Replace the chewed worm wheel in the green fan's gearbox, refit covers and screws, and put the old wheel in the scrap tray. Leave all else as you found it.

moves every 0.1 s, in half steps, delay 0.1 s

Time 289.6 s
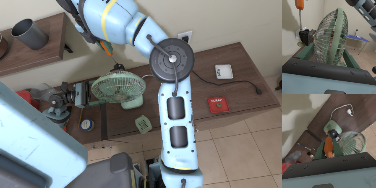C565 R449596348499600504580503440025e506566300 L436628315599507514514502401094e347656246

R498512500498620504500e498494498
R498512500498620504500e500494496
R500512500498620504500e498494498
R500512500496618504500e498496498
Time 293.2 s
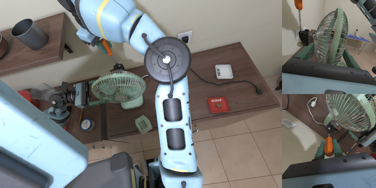C565 R449596348500600503461503408025e505564299 L436628315599507514514502401094e347656246

R498504500500390496500
R498504500500388498500e504510504
R498504502500388498500
R500504502500388498500
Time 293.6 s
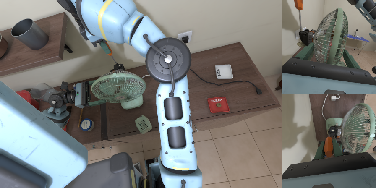C565 R449596348500600503543503410025e505565300 L436628315599507514514502401094e347656246

R500504502500388498500e502508506
R500504502500388498500
R500504500500388498500
R500504500500400498500e502504504
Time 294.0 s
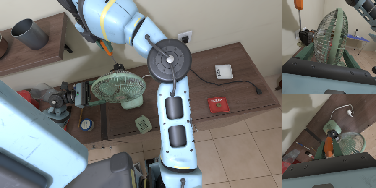C565 R449596348500600503596501473025e505567301 L436628315599507514514503401094e347656246

R500508500500458498500
R500512498500526500500
R500512498498576504500
R498512500498602504500e502498498
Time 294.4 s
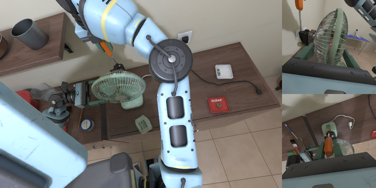C565 R449597348500600504600500505025e506568301 L436628315599507514514502401094e347655246

R498512500498614504500e500492496
R498512500498616504500e500496498
R498512500496616504500e498498498
R498512500496616504500e500496496
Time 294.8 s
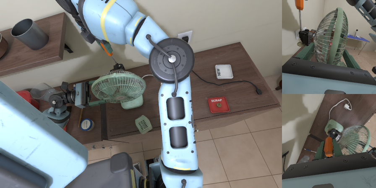C565 R449597348500600505573504431025e506566300 L436628315599507514514502401094e347656246

R498512500498616504500e502494496
R498512500498616504500e500496498
R498512500498616504500e498496498
R500512502498616504500e500494496
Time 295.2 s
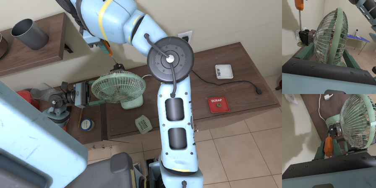C565 R449597348500600505495505400025e506564299 L436628315599507514514503401094e347656246

R500512502498616506500e500494498
R500512500498616506500e502492496
R500512500498618504500e500494496
R500512500498618504500e498494498
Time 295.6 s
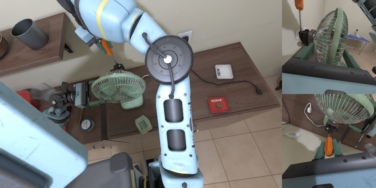C565 R449597348499600504421502439025e506561298 L436628315599507514514502401094e347656246

R500512500498616504500e498492496
R500512500498616504500e498490494
R500512500498616504500e496490494
R500512500498616504500e496490494
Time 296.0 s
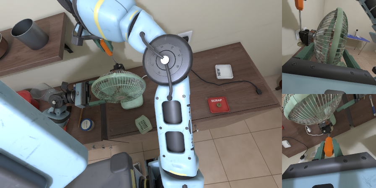C565 R449597348499600504402499520025e505559297 L436628315599507514514502401094e347656246

R500512500498616504500e496490494
R500512500498616504500e498490494
R500512500498616504500e496490494
R500512498498610502500e496490492
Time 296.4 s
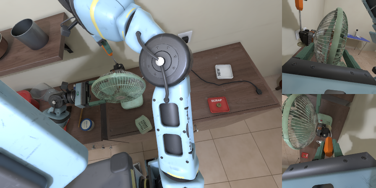C565 R449597348499600504452496587025e504556295 L436628315599507514514503401094e347656246

R500512498498570502500e498494496
R500512500498526500500
R500512500
hold
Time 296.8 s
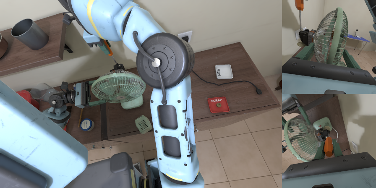C565 R449597348499600504501496600025e504554293 L436628315599507514514502401094e347656246

R500512500498498500500
R500508502498478498500
R500504504496454498500
R500504504498424496500
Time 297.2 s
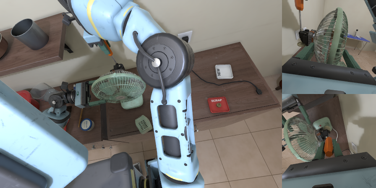C565 R449597348499600504494496600025e504554294 L436628315599507514514502401094e347656246

R500504502500400496500e502512510
R500504502500390498500
R500504504498388496500e502512506
R500504504498386496500
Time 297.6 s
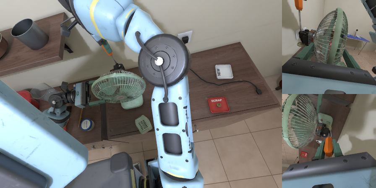C565 R449597348500600503431497573025e504558296 L436627315599507514514502401094e347656246

R498504502500386496500
R498504502500388498500e504514508
R498504502500388498500
R498504502500388498500e504510506
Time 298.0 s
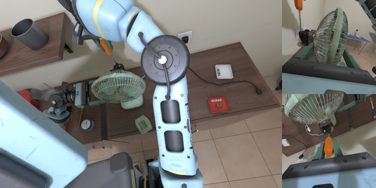C565 R449597348500600503400500495025e504560297 L436628315599507514514502401094e347656246

R500504502500386498500
R500504500500386496500
R498504500500388496500e502510504
R498504500500388496500
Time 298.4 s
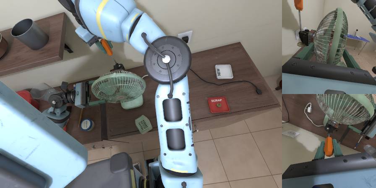C565 R449597348500600503438502421025e505563299 L436628315599507514514502401094e347655246

R498504500498386498500
R500504502498386498500e502512506
R500504500498386498500
R500504500500388498500e502508506
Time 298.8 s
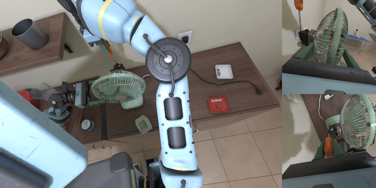C565 R449597348500600503520503402025e505565300 L436628315599507514514502401094e347656246

R500504500500388496500
R500504500500386496500e502508504
R500504500498386496500
R500504502498386498500
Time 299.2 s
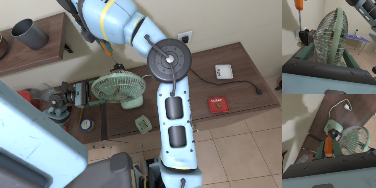C565 R449597348500600503587502451025e505567301 L436628315599507514514502401094e347656246

R500504500498398498500e502510504
R500508498500458500500
R500512496500526502500
R500514498498576502500e506498498
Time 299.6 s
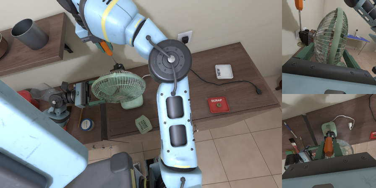C565 R449597348500600504599500512025e506568301 L436628315599507514514502401094e347656246

R498514498496602504500e500494498
R498514500496614504500e498496498
R498514500496616504500e500498498
R498514500498616504500e500494498
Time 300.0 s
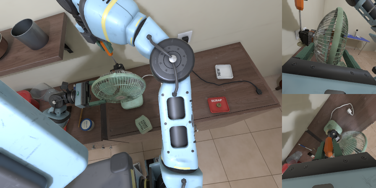C565 R449597348499600504585503447025e506566301 L436628315599507514514502401094e347656246

R498514500498616504500e498496500
R498514500496616504500e498498498
R498514500496616504500e498496498
R500514500496618504500e498494498
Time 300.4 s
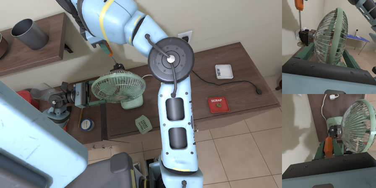C565 R449597348499600505515505401025e506564300 L436628315599507514514502401094e347656246

R500514500498618504500e500492496
R500514500498616504500
R500514500498616504500
R500514500496616504500e498494496
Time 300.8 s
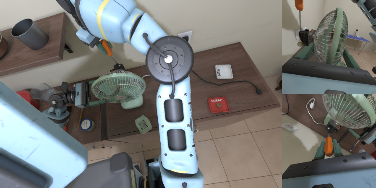C565 R449597348500600505435503424025e506562298 L436628315599507514514502401094e347656246

R500514500496616504500e496490494
R500514500498616504500e498492496
R500514500498616504500e498492496
R500514500498618504500e498490494
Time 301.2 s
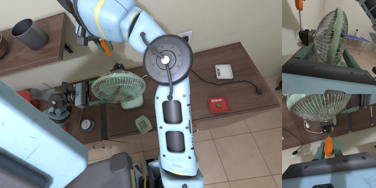C565 R449597348499600504400499500025e505560297 L436628315599507514514502401094e347656246

R500514500498618504500e498490494
R500514500498616504500e496490494
R502512500498616504500e496490494
R500512500498616504500e496490494
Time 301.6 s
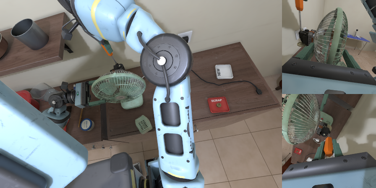C565 R449597348499600504435496576025e505556295 L436628315599507514514502401094e347656246

R500512498498608502500e496492494
R500512498498570502500e496494496
hold
hold
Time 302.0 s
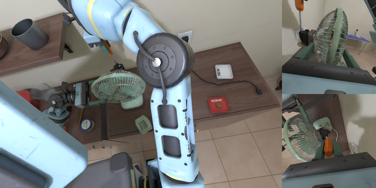C565 R449597348499600504501496600025e504554293 L436628315599507514514502401094e347656246

hold
R500508504496480498500
R498504506496452496500
R498504506498422496500
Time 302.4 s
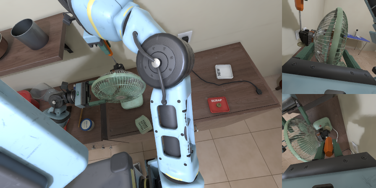C565 R449597348500600503491497600025e503555294 L436628315599507514514502401094e347656246

R498504504500400498500e504510508
R500504504500390498500
R500504502500386498500
R498504502500386498500e506512508
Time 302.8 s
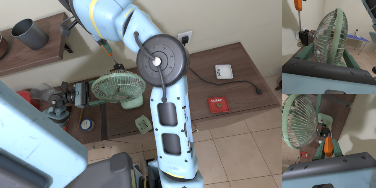C565 R449597348500600503433498574025e503557296 L436627315599507514514503401094e347655246

R498504502500386498500
R498504502500386496500
R498504502500388498500e502512508
R498504502500388498500
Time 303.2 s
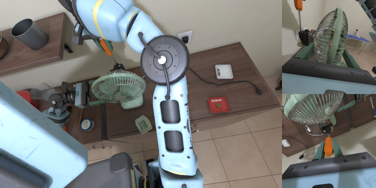C565 R448597348500600503400500496025e504561298 L436627315599507514514502401094e347655246

R498504502500386498500
R498504502500386498500e502508506
R498504502500386498500
R498504502500386498500
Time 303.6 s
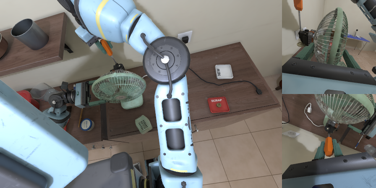C565 R448597348500600503438502422025e504563299 L436628315599507514514503401094e347656246

R498504502500386498500e502510506
R498504502500388498500
R498504500500388498500
R498504500500386498500e504508504
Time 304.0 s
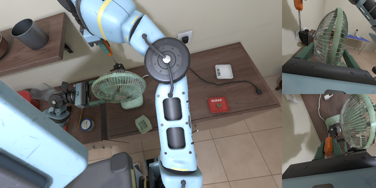C565 R448597348500600503519503402025e504565300 L436628315599507514514502401094e347656246

R500504500500386498500
R500504502500386498500
R500504502500386498500e504508504
R498504502500386498500
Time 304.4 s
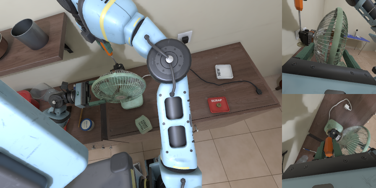C565 R449597348500600503587502450025e505567301 L436628315599507514514502401094e347656246

R498504500500398498500
R498508500500458500500
R500512498500526502500e510500500
R498514498500576504500e510496498
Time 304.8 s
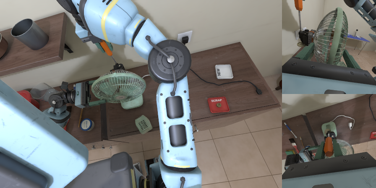C565 R449597348500600503599500512025e505569302 L436628315599507514514502401094e347656246

R498514498498602504500e504496498
R498514500496614504500e498494498
R498514500496616504500
R498514500498616504500
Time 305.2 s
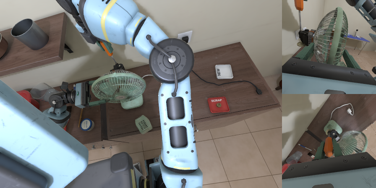C565 R449597348499600504585503447025e506566301 L436628315599507514514502401094e347656246

R498514500498616504500
R498512500498616504500e500494496
R498512502496616504500e498492494
R498512502496618504500e498494494
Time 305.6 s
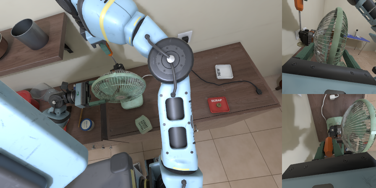C565 R448597348500600505515505401025e506565300 L436628315599507514514502401094e347656246

R498512500498618504500e500494496
R500512500498616504500e502494496
R500512500498616504500e502494496
R500512500498616504500e500494496
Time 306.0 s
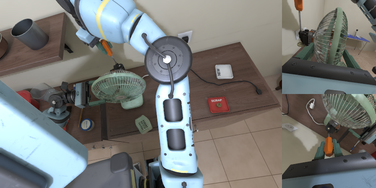C565 R448597348500600504434503425025e505562298 L436628315599507514514503401094e347656246

R500512500498616504500e500492496
R500512500498616504500e498492496
R500512500498616504500e498490494
R500512500498618504500e498490494
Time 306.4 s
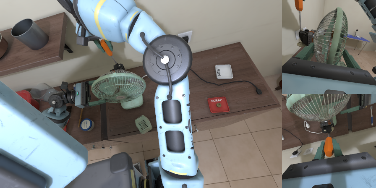C565 R449597348500600504400500500025e505560297 L436627315599507514514503401094e347656246

R500512500498618504500e498490494
R500512500498616504500e498490494
R500512500498616504500e496490494
R500512498498616502500e496490492
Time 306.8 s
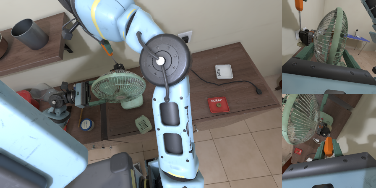C565 R449597348499600504436497576025e504557295 L436628315599507514514502401094e347656246

R500512498498608502500e496490492
R500512500498568502500
R500512500498526500500
hold
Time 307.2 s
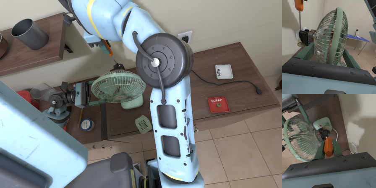C565 R449597348499600504500496600025e504554294 L436628315599507514514502401094e347656246

hold
R500508502498480498500
R500504504498452498500
R500504504498424498500
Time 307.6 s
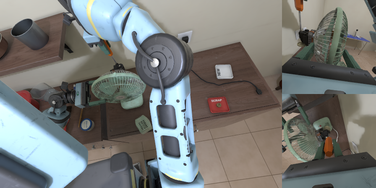C565 R449597348500600504496496600025e503555294 L436628315599507514514502401094e347656246

R500504504498400498500e502512508
R500504504500390496500
R498504502500386496500
R498504502500386496500e504514508
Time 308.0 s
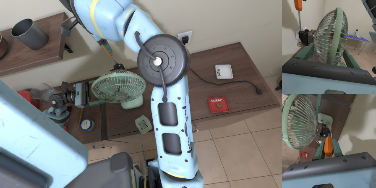C565 R449597349500600503425498566025e504559296 L436628315599507514514502401094e347656246

R498504502500386498500
R498504502500388498500e504512508
R498504502500388498500
R498504502500386498500e504510506
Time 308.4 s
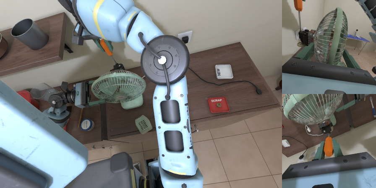C565 R448597349500600503400500497025e504560297 L436627315599507514514503401094e347656246

R498504502500386498500
R498504502500388496500
R498504502500386496500e502510504
R498504502500386498500
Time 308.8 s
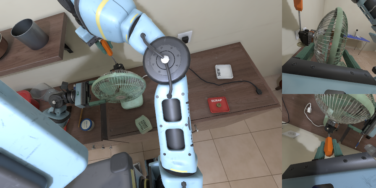C565 R448597349500600503437502422025e504563299 L436628315599507514514502401094e347656246

R500504500500388498500
R500504500500386498500e504508506
R498504500498386498500
R498504500500388498500
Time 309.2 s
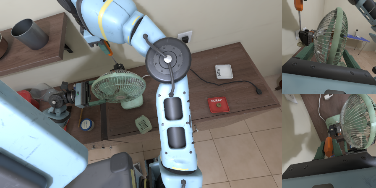C565 R448597348500600503519503402025e505565300 L436628315599507514514502401094e347656246

R500504500500386498500e502508506
R500504502498386496500
R500504502498386496500
R500504500500386498500e504510506
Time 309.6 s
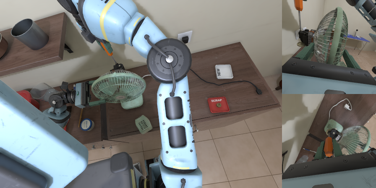C565 R448597348500600503587501450025e505567301 L436628315599507514514502401094e347656246

R500504500500400498500
R500508498500458500500
R500512498500526502500
R498514498498576502500e506496496
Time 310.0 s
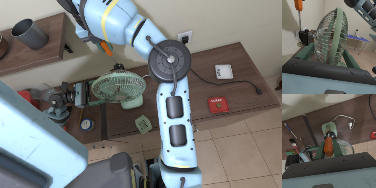C565 R449597348500600504599500511025e505569302 L436628315599507514514502401094e347656246

R498514498498602504500e504492496
R498514500498612504500e500494498
R498514500496616504500e496498500
R498512500496618504500e498498498
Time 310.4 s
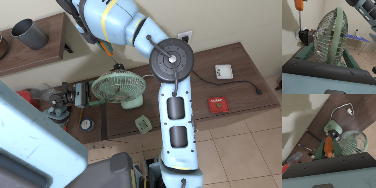C565 R449597348500600505585503447025e506567301 L436628315599507514514502401094e347656246

R498512500498616504500e500496498
R498512500498616504500e500496498
R498514500498616504500e498494498
R498512500498616504500e500496496
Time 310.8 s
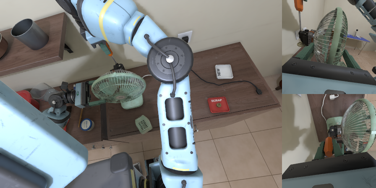C565 R448597348500600504514504401025e506565300 L436627315599507514514503401094e347655246

R500512500498618506500e500496500
R500512500498618506500e500492498
R500512502498616504500e498494496
R500512500498616504500e498492496
